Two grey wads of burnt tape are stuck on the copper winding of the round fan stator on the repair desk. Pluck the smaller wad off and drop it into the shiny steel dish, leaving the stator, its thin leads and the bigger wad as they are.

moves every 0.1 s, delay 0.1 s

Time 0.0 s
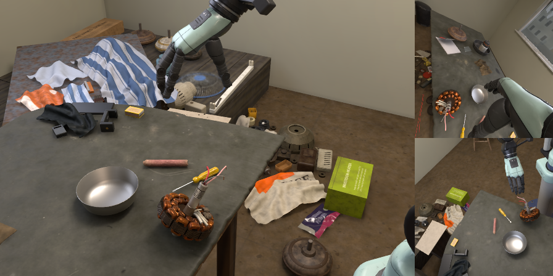C535 R493589419500600500404500472096t515488623i521606624m504606625r487607622l472604602e574509358

hold
Rm500498500
Ri498500500m500481499r500489501l500498501
Ri496500500m500456485r500458494l502476507
Ri495500500m502445462r502437467l506446496
Rm502460457r503451448l507440468
Ri498500500m502484470l505463455
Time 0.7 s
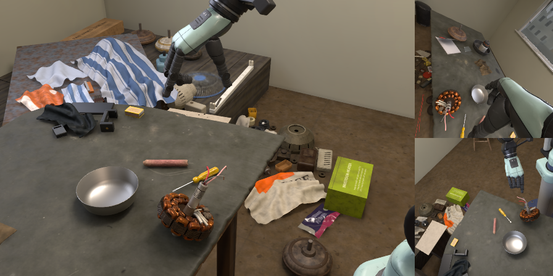C535 R493589419500600500404500472075t515488623i517605624m505552598r489549601l476561605e574509358

Rm501496488l501490466
Rm500499494l500500486
Rt500501500i500499500m500500495r500500495l500501494
R500505502499500500500t500512501i500489501
R500513504497501501500t500515501i500487501
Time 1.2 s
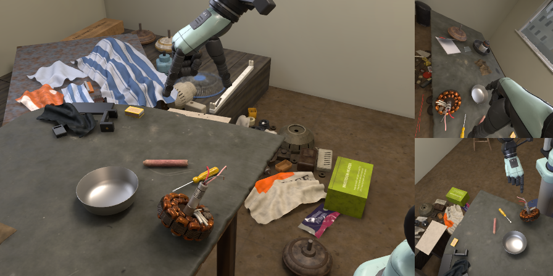C535 R493589419500600500404500472070t515489623i515604624m506544575r490540568l478539561e574509358

R501522507495502502500t500513499i500485495
R501528508493503503500t500511493i500486487
R501533510492504504500t501513484i501487483
R501537511491504504500t501510485i501490489
R502542512490504504500t501510489i501490495
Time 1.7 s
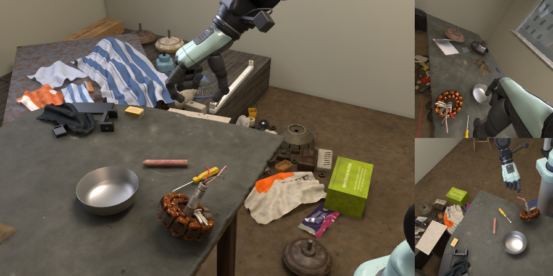C535 R493599422496600492403494476032t516513613i516578610m506544574r490540566l479539560e571510364

R502546514489505505500t501511496i501489499
R502551516487506506500t501512499i501495500
R502555518485506506500i501495500
R502557517483507507500t499498499i500497499l500500499
R502557516482507508500t500504497i502489495m500500497r500500498l500500498
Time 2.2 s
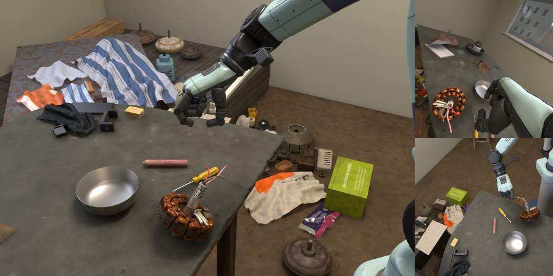C535 R494619428487596474403483485012t517528607i518567608m506544574r490540566l479539560e564516380

R503554512481508508500t500499500i500499500m500500501r500501500l501500500
R504549507481508508500t500502501m500500501
R506544500482508508500t500502500i499499501m500500501r500501500
R507540493482508508500t500501500i499502501m500500501r500499500
R509536488483507507500
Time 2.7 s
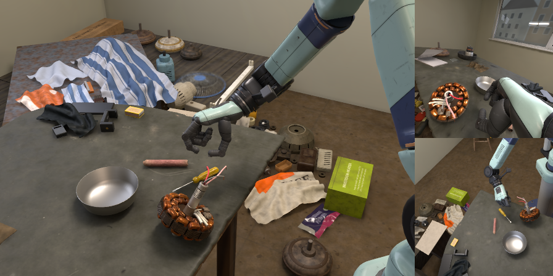C535 R495640430472583452405470502009t517529606i518562607m506543574r490541566l479539560e560531403

R509531484484507507500
R509527482486506506500i500501500
R508524481487506505500r500501500
R506520482488505505500
R505516483489504504500
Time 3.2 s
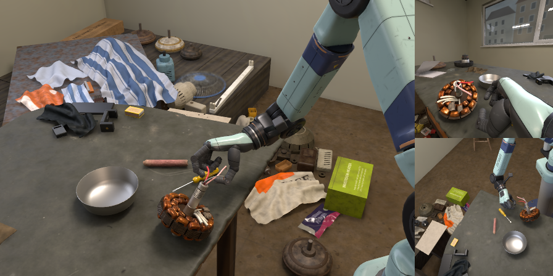C535 R498652423460568438409463519010t517529606i518565608m506543575r490540566l479539560e562543416

R504512487491504504500
R503509489492503503500
R501506492494503503500
R500504494495502502500
R500502496496501501500
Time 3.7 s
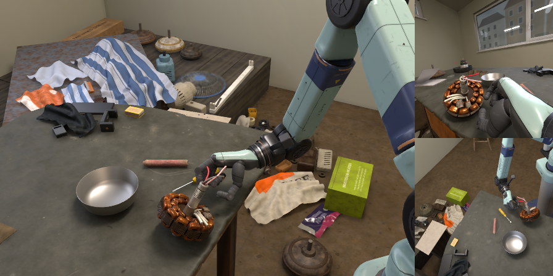C535 R499656417453557433412461528011t517529606i518565608m506543575r490540566l479539560e564550422

hold
hold
hold
R498500496
R497501492
R495501487
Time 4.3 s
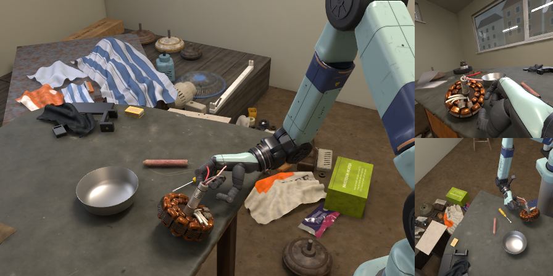C535 R498656416453555431413462530011t517529606i518565608m506543575r490540566l479539560e564551423

R494501485
R494501484501500501500
R494501485
R495501487
R495501489
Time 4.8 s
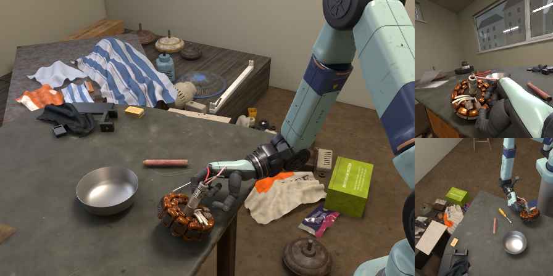C535 R496657410452555432413461529011t517529606i518565608m506544575r490540566l479539560e563551422

R496502491
R497502494
hold
hold
R500500499
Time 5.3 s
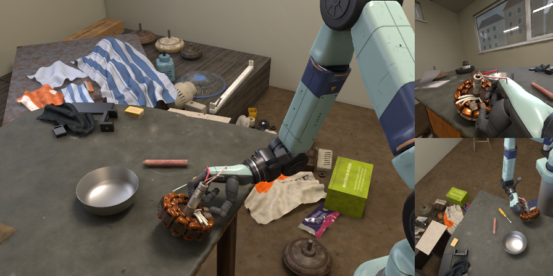C535 R494658407452555432413461529011t517529606i518565608m506544575r490540566l479539560e562551422

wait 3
Rt500505500i500495500
hold
Ri500495500
Rt500498500i500495500
Ri500495500
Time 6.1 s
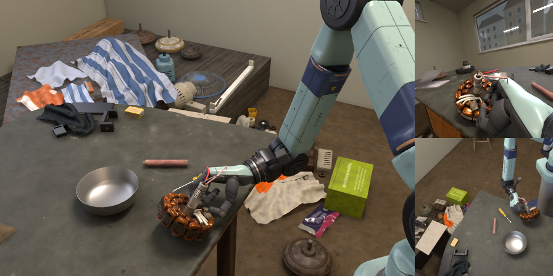C535 R495658407452555432413461529005t517532607i518560608m506543575r490540566l479539560e562551422

Ri501495500
Ri501495500
Ri501495500
Rt500502499i500498498m500500499
Rt501505498i501497497m500500497r500500497l500500498
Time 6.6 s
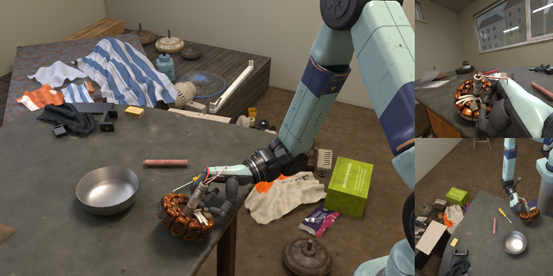C535 R494657407452555432413460529004t517530606i519554609m506543575r490540566l479539560e562551422

Rl500500497
Ri500496498m500500497r500500497
Ri500495498m500500497r500500497l500500497
Rm500500497
Rm500500497r499500497l501501498
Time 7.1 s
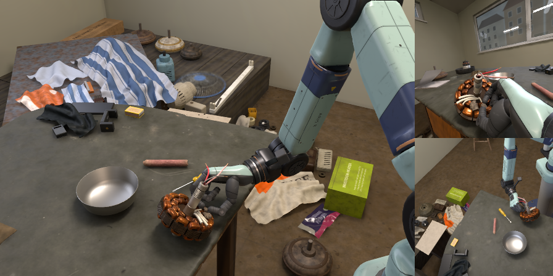C535 R494658407452555432413461529002t518532606i519555608m506544570r491540562l479539556e562551422

Rt500503498m500500497r499500497l501501498
Rm500500497l500501498
Rm500500497r500501498l500500498
Ri501495497m500500497r500501498l500501498
Rm500501498
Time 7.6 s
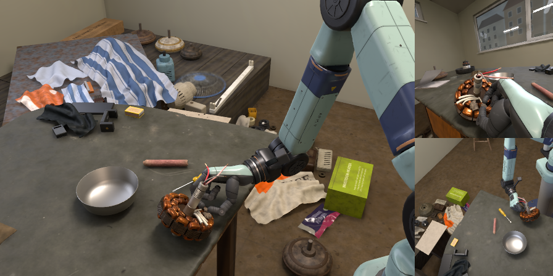C535 R495658407452555432413461529002t518533607i519555608m506544565r490541558l479540553e562551422

hold
Rt499503498m500501499r500501499l500501499
hold
hold
hold
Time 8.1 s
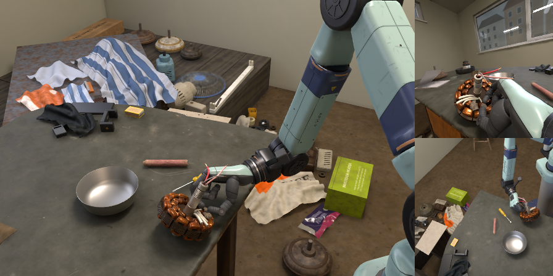C535 R495657407452555432413461529002t518533607i519555608m506545563r490542556l478542551e562551422

hold
hold
R500499501
R501498501
R501497502
R502496503
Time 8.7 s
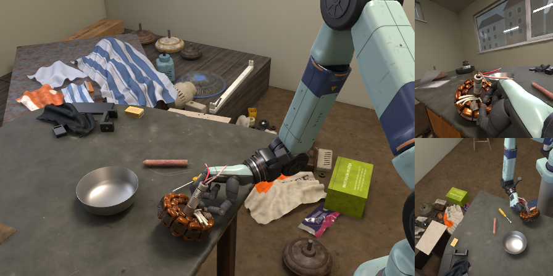C535 R495657407452555432413461529002t517533607i519555608m506545563r490542556l478542551e562550422

R503496505
R505496508
R505498513
R506500517
R506501520
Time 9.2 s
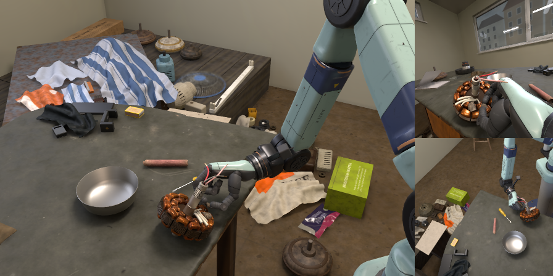C535 R496656409452555432413460529002t517533607i519555608m506545563r490542556l478542551e563549421

R506502519
R504501514
hold
hold
hold
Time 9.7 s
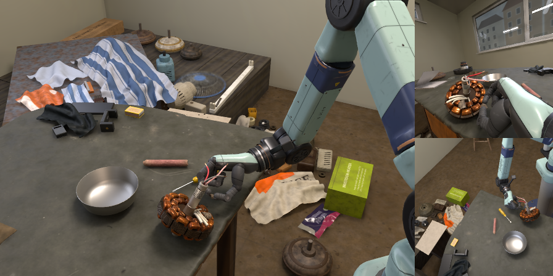C535 R498656416452555432413460529002t517533607i519555608m506545563r490542556l478542551e564551423

hold
R494497505501500499500
R487493511503500498500
R477489516506499496500
R470487517508499495500
R461486515509498495500
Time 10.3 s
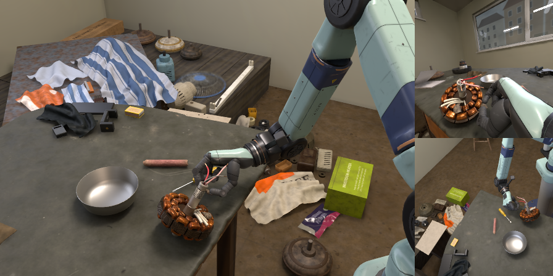C535 R495655419453558433412462528002t517533607i519555608m506545563r490542556l478542551e563549421

R453485513510498494500
R444486509510498494500
R439486506511498494500
R436488503511499494500
R435489501511499494500
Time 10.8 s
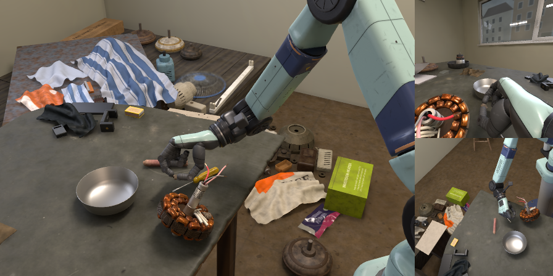C535 R475649425461571441408466520002t517533607i519555608m506545563r490542556l478542551e553544413

R436491499511499493500
R439494498512498493500
R447500498512498493500
R456506499513498493500t500503496i501496498r500501499
R468512499512498493500
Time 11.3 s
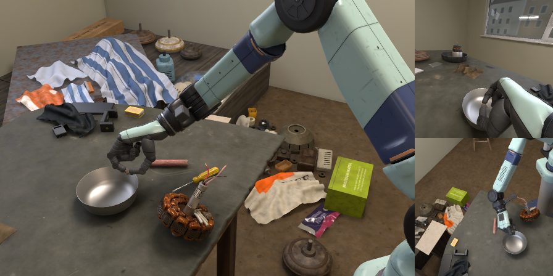C535 R449647425471583452404474512002t517533607i519555608m506545563r490542556l478542551e539544405

R478516499512498494500
R486518500510499495500t501503499i501495498
R490517500509499496500t501502501
R494512500t500503503i499500502m500499511r500497511l501497509
Rt500503502
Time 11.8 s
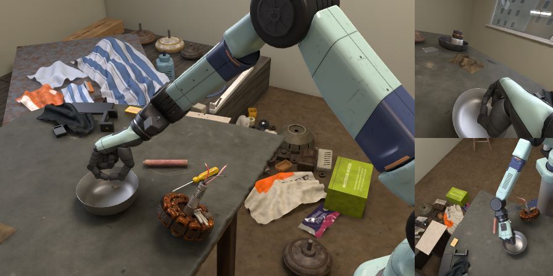C535 R440653426480592465402481506000t518537604i520549606m506545563r490543556l478542551e530547401

R499502500501500499500t500504501
R500500500t500505500
Rt500501499i500498498r500501500
Rt501502499i501497498m500500498r500501498l500500498
R500498500t501501499r500500498
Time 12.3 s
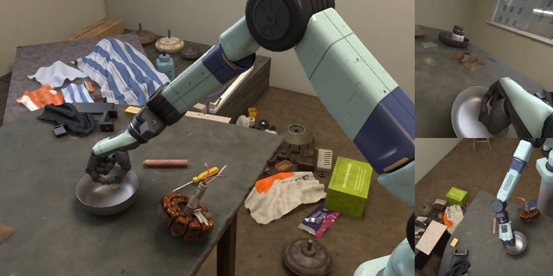C535 R439655426482593467402482505000t517540607i519552609m507544574r490540566l479539560e529548400

R500492499t500496501i499504499m500500499l500500499
R502485499t500489501i498513500m500500501r500500501l500500501
R504478498t500487500i498517500m500500502
R507473497t499489500i498513500
R511468494i499507500l500500501
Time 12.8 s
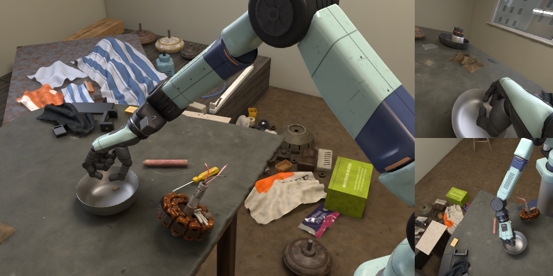C535 R440651426482593467402482505008t517530607i518563608m507544573r490540565l479539559e530545398

R515466492t500497500
R517467491
R518471491
R517476492
R514481493
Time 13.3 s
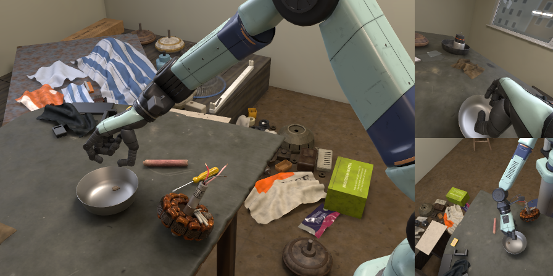C535 R445637423481593468402482505017t517524607i517570608m507544574r490540566l478539560e537535392

R508488496
hold
hold
hold
R500500500
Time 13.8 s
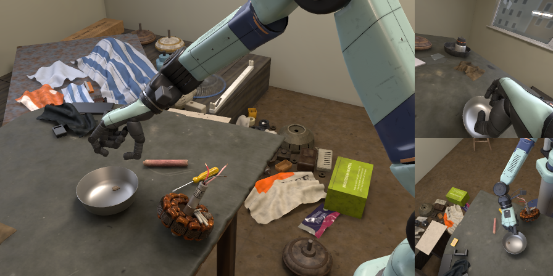C535 R449632421482593467402482505017t517524607i517570608m507544574r490540566l478539560e540531389

hold
hold
hold
hold
hold
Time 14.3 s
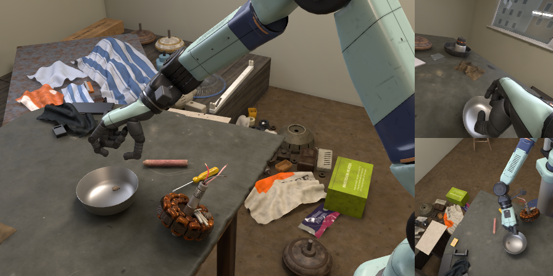C535 R449632421482593467402482505017t517524607i517570608m507544574r490540566l478539560e540531389

hold
hold
hold
hold
hold
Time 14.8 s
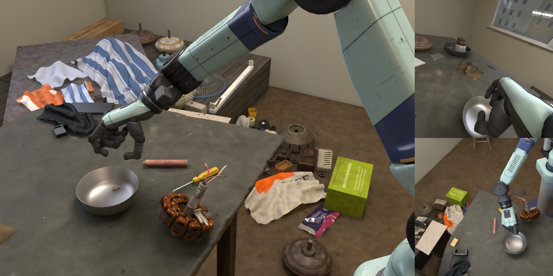C535 R449632421482593467402482505017t517524607i517570608m507544574r490540566l478539560e540531389

done
